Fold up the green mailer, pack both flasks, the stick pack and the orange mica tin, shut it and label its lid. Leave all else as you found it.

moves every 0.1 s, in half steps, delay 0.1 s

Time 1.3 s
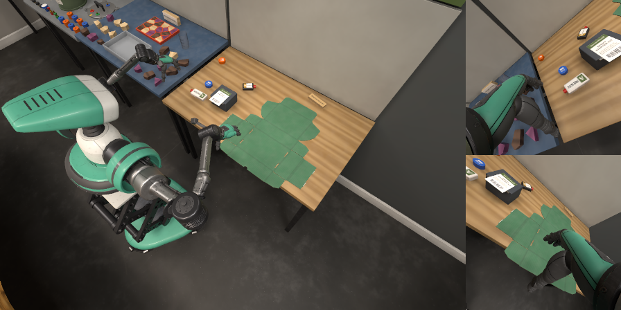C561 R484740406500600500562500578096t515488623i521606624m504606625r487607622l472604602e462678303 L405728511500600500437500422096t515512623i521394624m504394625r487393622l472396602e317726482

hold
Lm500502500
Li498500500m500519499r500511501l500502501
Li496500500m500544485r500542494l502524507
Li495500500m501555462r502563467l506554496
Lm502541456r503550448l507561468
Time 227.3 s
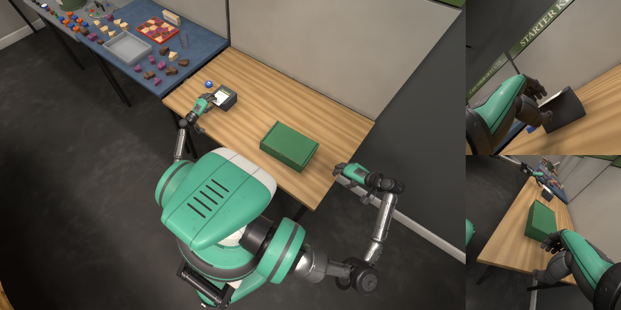C561 R611743354492599511439486578052t515514625i521580625m504580625r487581621l473583609e602729261 L463758484555548568470588462036t515479624i521428625m504428625r488428622l472426609e420763361

Lt500496500i500505500m500505500r500505500l500505500
Lt500496500i500505500m500505500r500505500l500505500
Li500505500m500505500r500505500l500505500
Lt500497500i500505500m500505500r500505500l500505500
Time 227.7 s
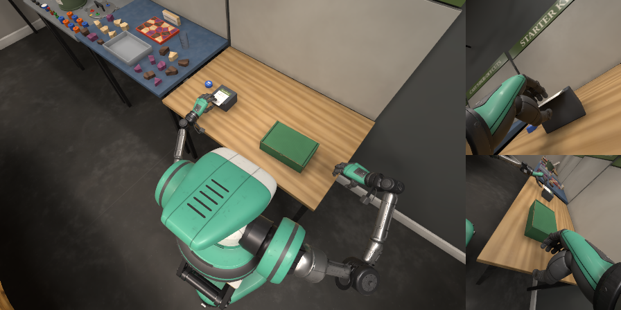C561 R611743354492599511439486578052t515514625i521580625m504580625r487581621l473583609e602729261 L463758484555548568470588462023t516473624i521435625m504435625r488435622l472433609e420763361

Lt499496500i500505500m500505500r500505500l500505500
Li500505500m500505500r500505500l500505500
Lt500496500i500505500m500505500r500505500l501505500
Lt500496500i500506500m500505500r500505500l501505500
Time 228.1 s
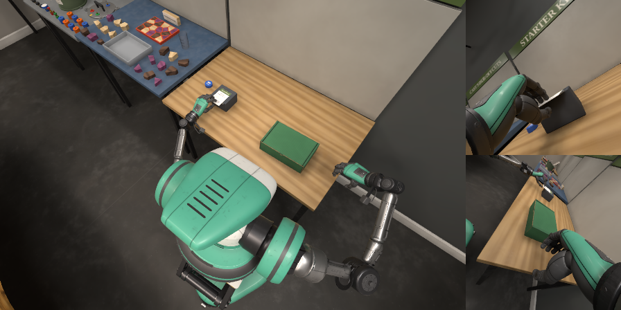C561 R611743354492599511439486578052t515514625i521580625m504580625r487581621l473583609e602729261 L463758484555548568470588462013t515469624i521442626m504441625r488441622l472439609e420763361

Lt500496500i500506500m500505500r500505500l500505500
Lt500496500i500501499r500505500l500505500
Lt500496500m500500499l500504500
Lt500496500i500499499
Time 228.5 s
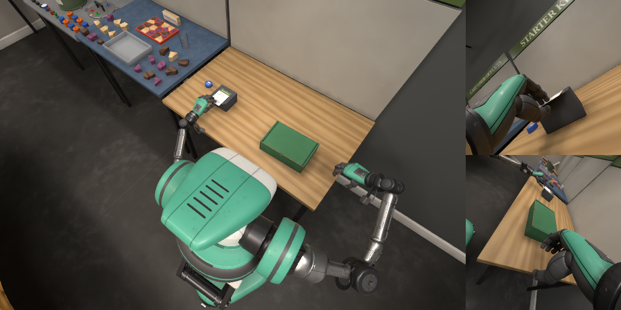C561 R611743354492599511439486578052t515514625i521580625m504580625r487581621l473583609e602729261 L463758484555548568470588463006t515465624i521445626m504445626r488447622l472445609e420763361

Lt500496500r500500499
Lt500496500
Lt500496500
Lt500498499i500501500
Lt501494497i500504498m500502499
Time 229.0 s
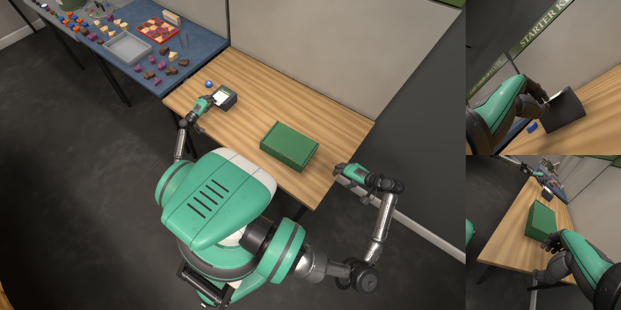C561 R611743354492599511439486578052t515514625i521580625m504580625r487581621l473583609e602729261 L463758484555548568470588462001t515460624i521444625m504443625r488446621l472447609e420763361

Lt501489496i499507498m500504499
Lt501488495m500504498r500502499
Li499506498
Lm501504498
L498500501500500500500t501489496
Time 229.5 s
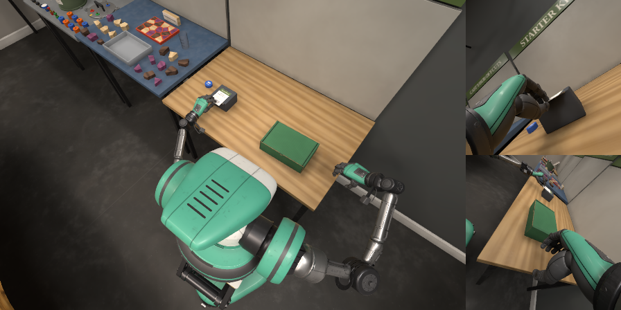C561 R611743354492599511439486578052t515514625i521580625m504580625r487581621l473583609e602729261 L463758484555548568470588463000t515459623i520445625m504444625r487447621l472447609e420763361

hold
hold
hold
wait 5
L496492495
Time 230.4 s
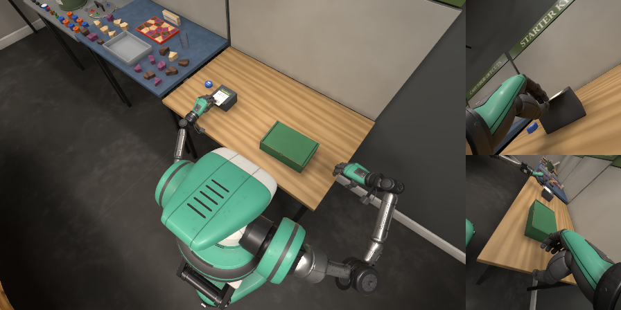C561 R611743354492599511439486578052t515514625i521580625m504580625r487581621l473583609e602729261 L463758484555548568470588463000t515458623i520445625m504444625r487447621l472447609e420763361

L490478489
L480462477
L470448466t501491497i500507498m500504499r500501500e447488473
L470442461e443484473
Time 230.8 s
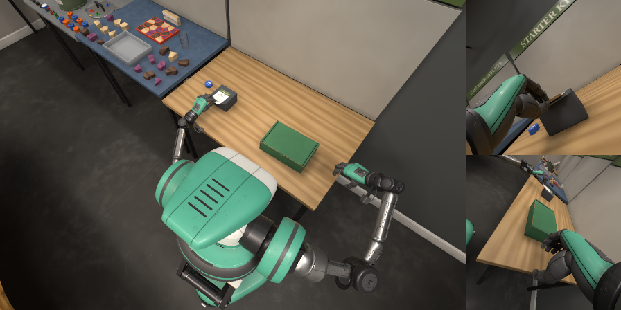C561 R611743354492599511439486578052t515514625i521580625m504580625r487581621l473583609e602729261 L460753482555548568470588462000t515456623i520445625m504445624r488448621l472447609e413762358

L473442463e445482474
L474436464e445476474
L474426464t501491497i500507497m500504498r500501500l500501500e442468477
L490422463502506499500e448466488
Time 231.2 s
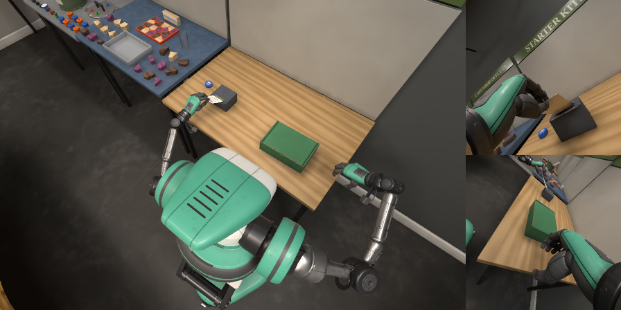C561 R611743354492599511439486578052t515514625i521580625m504580625r487581621l473583609e602729261 L454740474555548568470588462000t515457623i521445625m504445625r487448621l472447609e401757352

L521430462502516499500
L557448462500528500500
L582474460500536500500
L591492457499540498500
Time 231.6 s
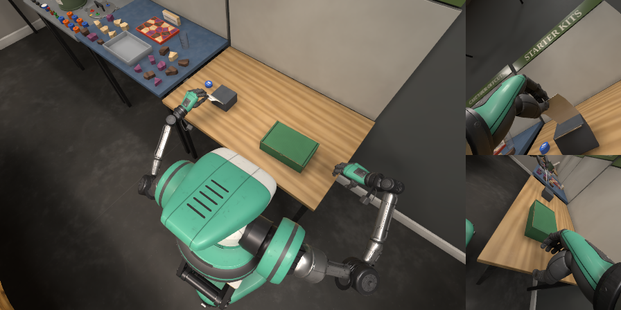C561 R611743354492599511439486578052t515514625i521580625m504580625r487581621l473583609e602729261 L461728465564548560465588467000t515457623i521446625m504445625r487449621l472448609e397753355

L593500457499540498500e520504529
L593500457500540500500
L596502458500540500500
L596502458499540498500
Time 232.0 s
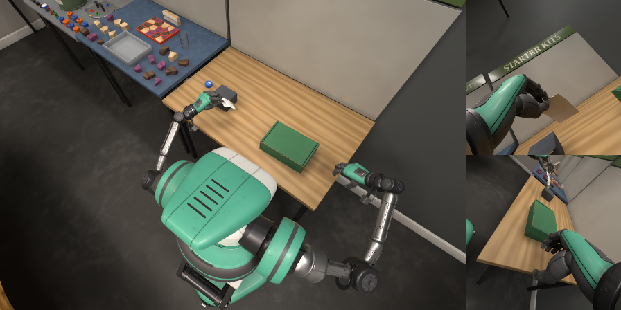C561 R611743354492599511439486578052t515514625i521580625m504580625r487581621l473583609e602729261 L481727456578548540457588479000t515457623i521446625m504445625r487449621l472448609e402753361

L596502458497542499500
L596502458500542500500e539496548
L596500458500540500500
L596502458500540500500
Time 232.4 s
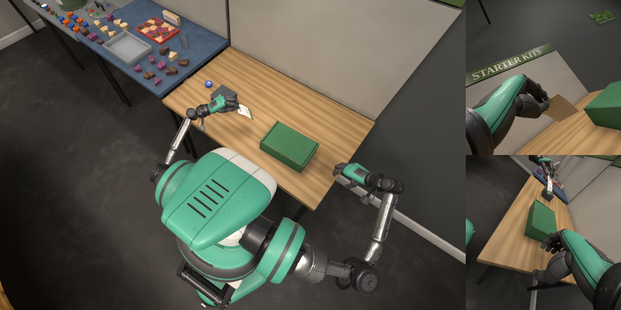C561 R611743354492599511439486578052t515514625i521580625m504580625r487581621l473583609e602729261 L501728446586548516453588492000t515457623i521446625m504445625r487449621l472448609e411753371

L596502458500540500500
L598502459500540500500
L598500459500538500500
L598500457498540501500
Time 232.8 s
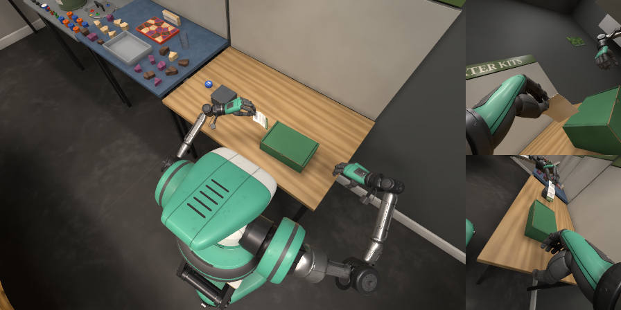C561 R611743354492599511439486578052t515514625i521580625m504580625r487581621l473583609e602729261 L522728436587548490452588506000t515457623i521446625m504445625r487449621l472448609e426753381

L598502457498540501500e587480541
L599502457499540498500e593474539
L600502459499538498500
L600500459500538500500
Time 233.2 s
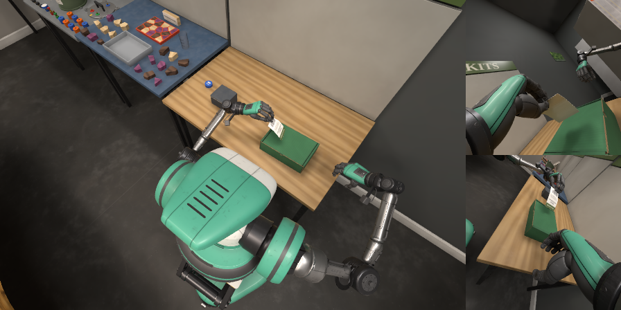C561 R611743354492599511439486578052t515514625i521580625m504580625r487581621l473583609e602729261 L542729426581547465456588519000t515457623i521446625m504445625r487449621l472448609e446747389

L600500459500540500500
L577500466500532500500
L540500481
hold
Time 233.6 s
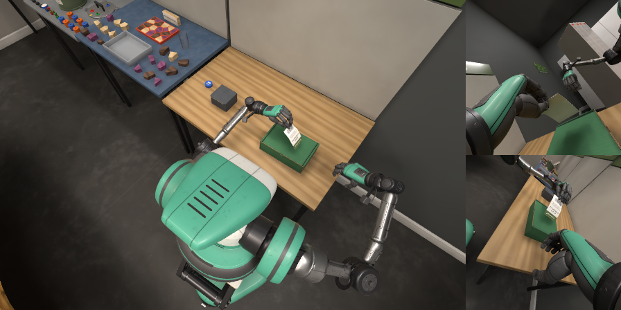C561 R611743354492599511439486578052t515514625i521580625m504580625r487581621l473583609e602729261 L559729419571547447462588528000t515457623i521446625m504445625r487449621l472448609e463739392

hold
hold
hold
hold
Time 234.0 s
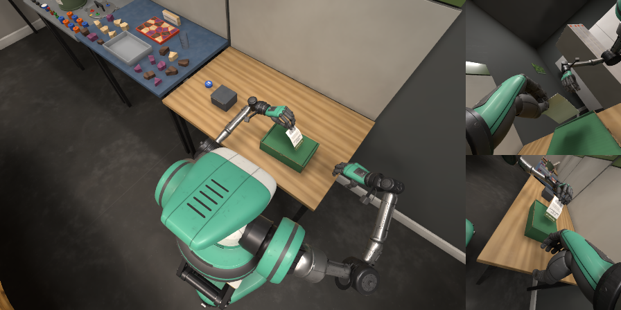C561 R611743354492599511439486578052t515514625i521580625m504580625r487581621l473583609e602729261 L559729418570547447462588529000t515457623i521446625m504445625r487449621l472448609e464738392

L501502502t502492497i499507497m500505498r500501500
hold
L500500500
hold
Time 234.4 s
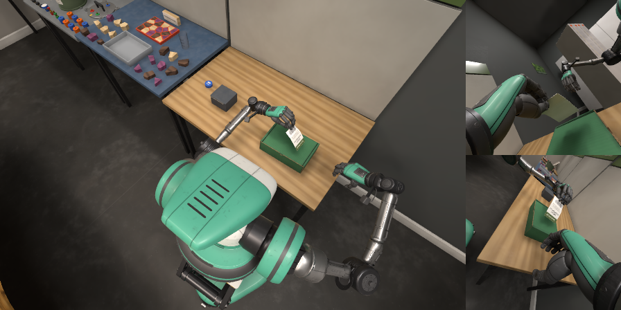C561 R611743354492599511439486578052t515514625i521580625m504580625r487581621l473583609e602729261 L560729418570547447462588529000t515457623i521446625m504446625r487449621l472448609e464738392

hold
L501524497
L503550495
L501560497
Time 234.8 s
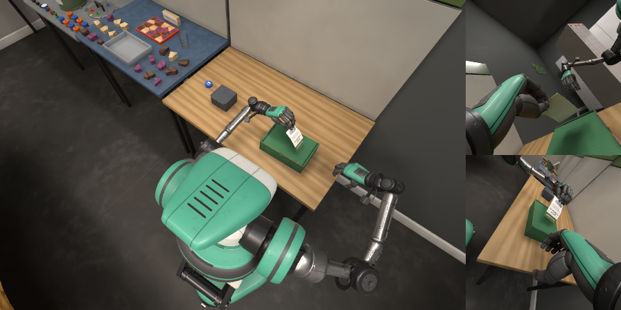C561 R611743354492599511439486578052t515514625i521580625m504580625r487581621l473583609e602729261 L560732418570548447462588529000t515457623i521446625m504446625r487450621l472448609e465739391

L495554504
L488546508
L484538509
L488522508
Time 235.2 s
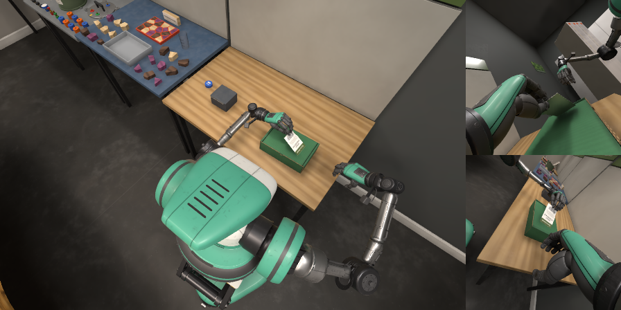C561 R611743354492599511439486578052t515514625i521580625m504580625r487581621l473583609e602729261 L559742419570547447462588528000t515457623i521446625m504446625r487450621l472448609e466740390

L495508504
hold
hold
hold
hold
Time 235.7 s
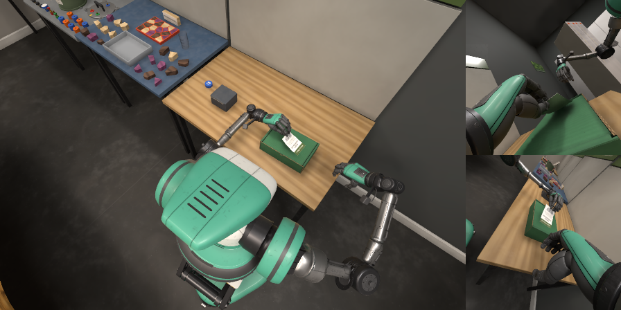C561 R611743354492599511439486578052t515514625i521580625m504580625r487581621l473583609e602729261 L558745420570547447462588529000t515457623i521446625m504446625r487450621l472448609e466740390

L498498501
hold
hold
hold
L499500498511500513500t501496499i500504499m500502499
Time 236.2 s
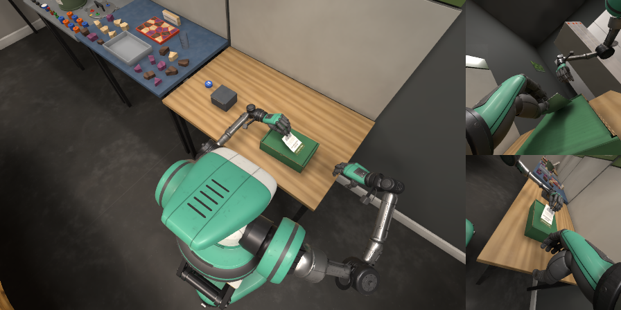C561 R611743354492599511439486578052t515514625i521580625m504580625r487581621l473583609e602729261 L558745420570547447462588529000t515457623i521446625m504446625r487450621l472448609e466740390

L501502497519500525500t500501500i500501500m500501500
L502500499523500530500i500499500m500499500r500499500l500499500e478484518
L502502499523500530500t500502500i500498500m500498500r500498500l500498500
L504502499523500530500t500502500i500497500m500497500r500497500l500497500
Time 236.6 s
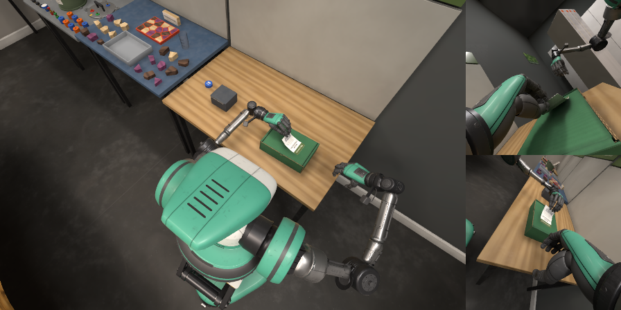C561 R611743354492599511439486578052t515514625i521580625m504580625r487581621l473583609e602729261 L558746420561565454448576539000t515459624i521445625m504446625r487449621l472448609e462737393

L503504497523500530500t500503500i500497500m500497500r500496500l500496500
L504502499525500530500t500511500i500491500m500491500r500489500l500491500
L504504499525500530500t500519500i500486500m500488500r500485500l500486500
L506504494523500530500t500527499i500482500m500485500r500482501l500483501
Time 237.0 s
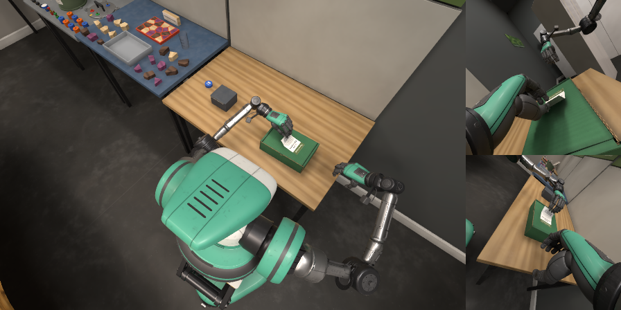C561 R611743354492599511439486578052t515514625i521580625m504580625r487581621l473583609e602729261 L558748420544583467433555550012t515466624i521438625m504439625r487441621l472440609e461733396

L510504491523500530500t500527498i500485500m500486500l499483500
L511504490523502530500t500521498i500492500m500489500r500489500l500487500
L511506490523502530500t499513498r500493500
L512506492523500530500t500506500e521464508
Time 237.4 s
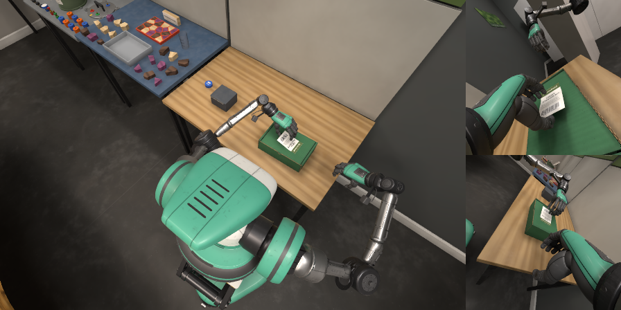C561 R611743354492599511439486578052t515514625i521580625m504580625r487581621l473583609e602729261 L559750419524595481424531557057t516494622i521422625m504422625r487424622l472420610e465727398

L512506492522500529500t500501500
L512506492524500528500t500497501
L513510489525500530500t499494501
L511510490523500530500t499492501
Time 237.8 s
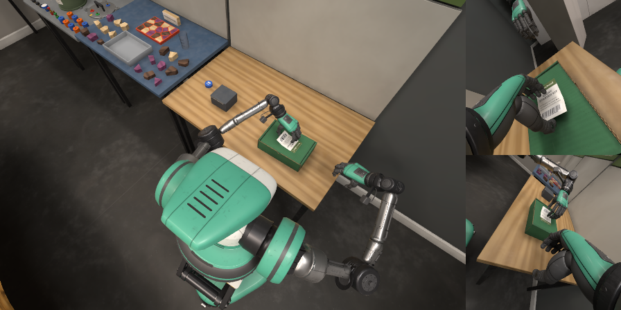C561 R611743354492599511439486578052t515514625i521580625m504580625r487581621l473583609e602729261 L561752418503600498420504560059t516496623i521422625m504421625r487421622l472419610e471720398

L508512491520500529500t499491500
L505508496514500518500t500493500
Lt500497501i500500501
Lt500491500i500503500m500502500
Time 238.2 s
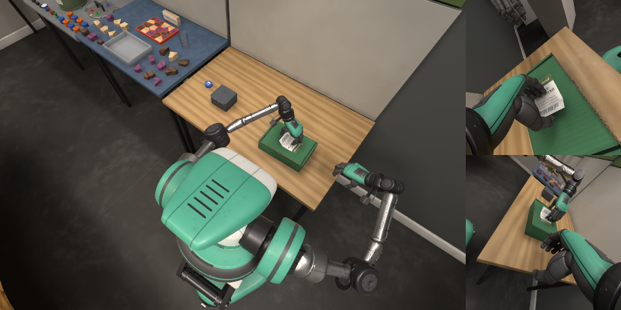C561 R611743354492599511439486578052t515514625i521580625m504580625r487581621l473583609e602729261 L562753417487599510421483559049t515487623i521423625m504422624r487421622l472419610e476716397

Lt501486499i500506499m500503500
Lt500491499i500504499m500502500
L498506501t500497500i500501500
L496508501t500503501i500497501m500499501
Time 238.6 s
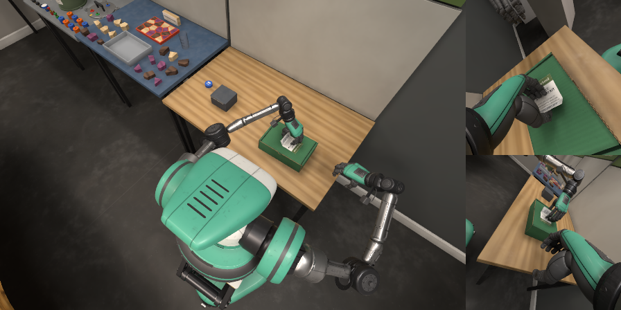C561 R611743354492599511439486578052t515514625i521580625m504580625r487581621l473583609e602729261 L562753417487599510421483559035t516476623i521427624m504424624r487421622l472419610e476716397

Lt500505501i500497501m500498501
Lt500505501i500496501
L498510501
Lt500503500
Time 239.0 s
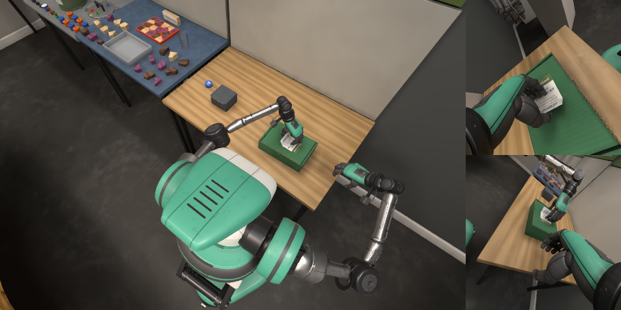C561 R611743354492599511439486578052t515514625i521580625m504580625r487581621l473583609e602729261 L562753417487599510421484559041t515481624i521426625m504423624r487421622l472419610e476717397

hold
Lt500502500i500496501m500498501
hold
hold
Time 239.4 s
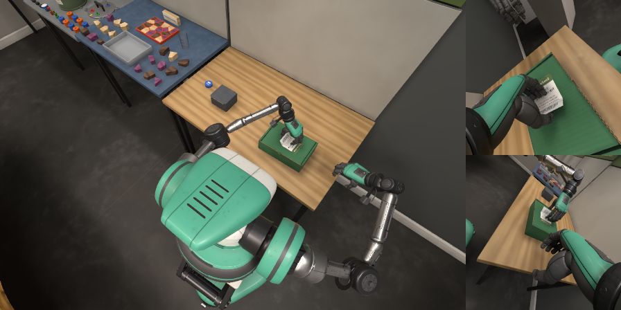C561 R611743354492599511439486578052t515514625i521580625m504580625r487581621l473583609e602729261 L562753417487599510421484559043t515483624i521426625m504423624r487421622l472419610e476717397

L493496504t500502500i500494500m500497501r500499500l500499500
L487482511t500507500i500490500m500493501r500494500l501496500
L471480522t500512500i500487500m500489500r500490500l500490499
L456488531t500512500i500489500m500489500r500490500l500490498
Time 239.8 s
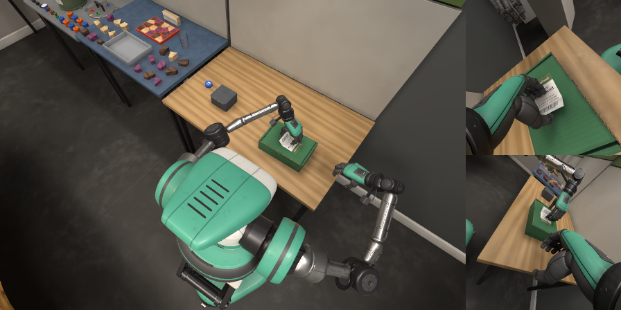C561 R611743354492599511439486578052t515514625i521580625m504580625r487581621l473583609e602729261 L560751418487599510421483559054t515487624i521418625m504418625r487417622l473416610e474716398

L452500533
L461508528498502501500r500497500
L478516516t500501500
L491520505
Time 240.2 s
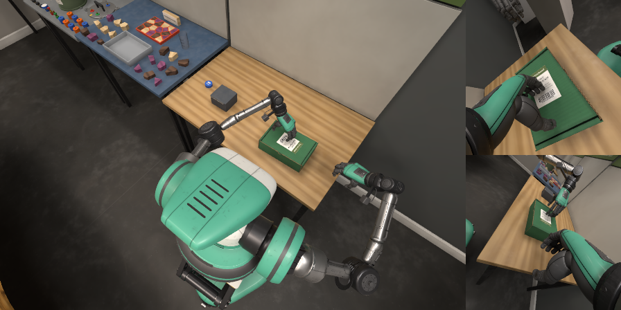C561 R610743354492599511439486578052t515514625i521580625m504580625r487581621l473583609e602729261 L551752424487599509421484560073t515497624i521410625m504409625r487409622l473411609e468717400

L498514501
L498512501
Lm501499501
hold
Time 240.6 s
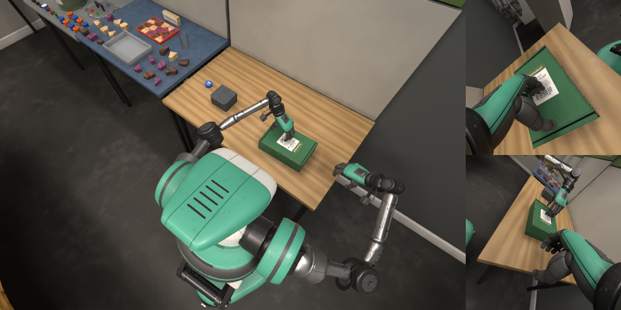C561 R611743354492599511439486578052t515514625i521580625m504580625r487581621l473583609e602729261 L551753424488599509421485560072t515497624i521410625m504410624r487409622l473411609e468718400

L498508501m501498501
L500496500
L506484494
L523482480m501498501
L537488467m500501500
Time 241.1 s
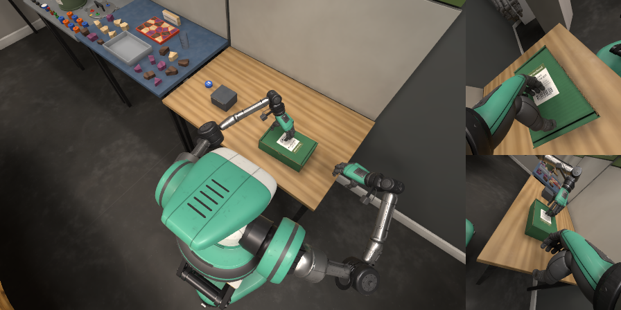C561 R611743354492599511439486578052t515514625i521580625m504580625r487581621l473583609e602729261 L551752424487599509421484560073t515497624i521410625m504409625r487409622l473411609e468717400

L548496459500500500500
L548500459
L537506467
L528512476
